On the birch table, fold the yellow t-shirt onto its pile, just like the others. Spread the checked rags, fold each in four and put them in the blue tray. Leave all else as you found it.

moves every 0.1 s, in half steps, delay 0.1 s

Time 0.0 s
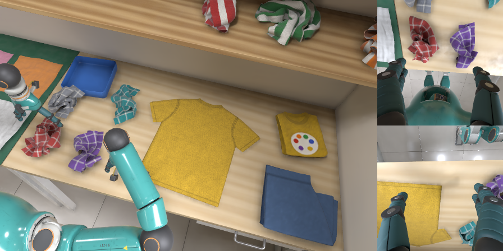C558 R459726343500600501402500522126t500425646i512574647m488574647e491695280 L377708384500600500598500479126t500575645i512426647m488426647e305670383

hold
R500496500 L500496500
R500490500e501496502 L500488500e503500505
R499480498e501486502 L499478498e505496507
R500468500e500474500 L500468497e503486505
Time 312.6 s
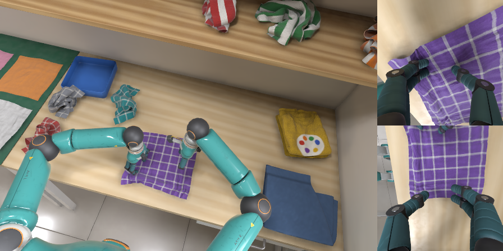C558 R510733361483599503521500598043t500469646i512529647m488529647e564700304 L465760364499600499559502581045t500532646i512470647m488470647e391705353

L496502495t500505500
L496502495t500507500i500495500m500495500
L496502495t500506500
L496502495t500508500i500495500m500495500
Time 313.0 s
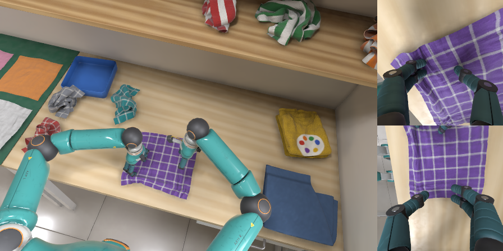C558 R510733361483599503521500598043t500469646i512529647m488529647e564700304 L464760363499600499559502581057t500538646i512464647m488464647e390705353

L497502497t500507500
L497502497t500508499i500494499m500494499
L496502495t500507499
L496500495t500508499i500494500m500494500
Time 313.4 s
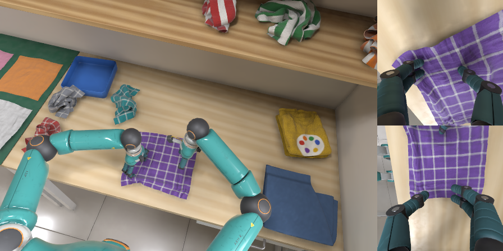C558 R510733361483599503521500598043t500469646i512529647m488529647e564700304 L463760362499600499559502581069t500546645i512459646m488460646e389705353

L497500497m500494500
L497500497t500504500i500495500m500492500
L496502495t500499501m500496500
L496502495t500500501i500495500m500495500
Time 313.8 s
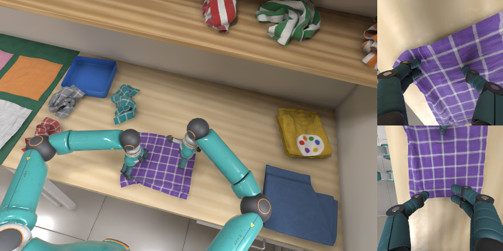C558 R510733361483599503521500598043t500469646i512529647m488529647e564700304 L462760361499600498559502581081t500551645i512454646m488453646e388706353

L496502495
L496502495t500503501i500495500m500494500
L496502495i500496500m500494500
L496502495t500505500i500494500m500492500
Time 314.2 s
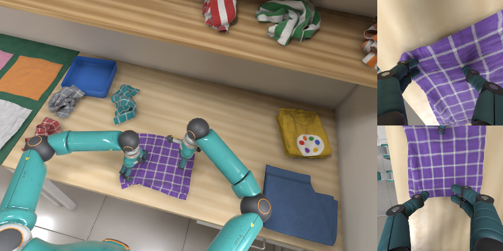C558 R510733361483599503521500598043t500469646i512529647m488529647e564700304 L461760360499600499559501581088t500554646i512449647m488449647e387706353

L496502495m500492500
L496502495t500506500i500494500m500490500
L496502495t500507500i500495500m500490499
L496502495t500509499i500493499m500488498
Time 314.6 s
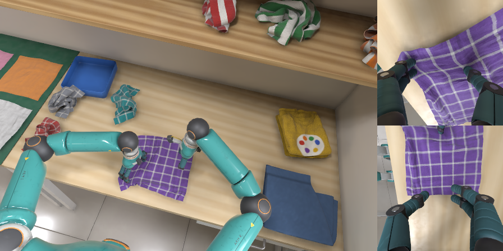C558 R510733361483599503521500598043t500469646i512529647m488529647e564700304 L461760359499600499559501581097t500558646i512443647m488444647e387706353

L496502493t500508498i500494499m500489498
L496502495t500509498i500493499m500489498
L497502497t500508499i500496500m500497500
L496500495t500509499i500496500m500500501
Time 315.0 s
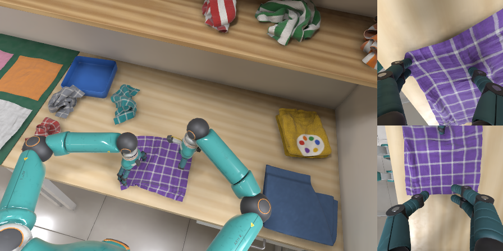C558 R510733361483599503521500598043t500469646i512529647m488529647e564700304 L460760358499600499559502581117t500568644i512436646m488431645e386706353

L496500495m500503501
L496502495t500505500i500496501m500500501
L496502495t500498501
L497502497t500499502i500496500m500496500
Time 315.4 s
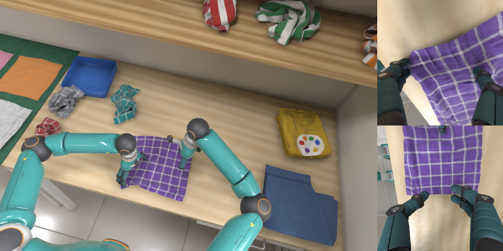C558 R510733361483599503521500598043t500469646i512529647m488529647e564700304 L459760356499600499559502581126t500575644i512432647m488432647e385706353

L497502497t500498502
L497502497t500498502
Lt500497502
Lt500496502
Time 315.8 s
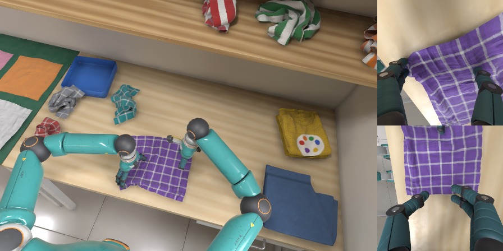C558 R510733361483599503521500598043t500469646i512529647m488529647e564700304 L459760356499600499559501581126t500575645i512430646m488429646e384706352

Lt500495501
Lt500495501
L499502498t500495501
L497498497t500495501
L497494497499502503500
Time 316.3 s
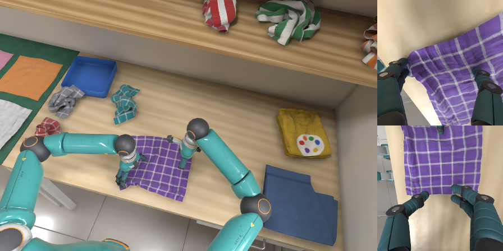C558 R510733361483599503521500598043t500469646i512529647m488529647e564700304 L459760356499600499559501581126t500572645i512430646m488429646e384706352

L499490498
L499488498t500499500i500501500m500501500
L499488498t500502500
L497486499t500502499i500501500m500502500
